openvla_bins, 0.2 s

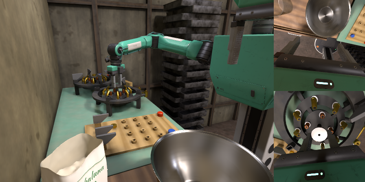R -123 -41 974, 1 95 32, 58 -27 77, 44. L 228 -51 281, 1 95 32, -40 -29 87, 110. Base. Camera 420, 0 -95 -32

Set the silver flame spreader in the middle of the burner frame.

128 135 130 128 128 128 80 128 128 128 128 128 128 255 128 128 128
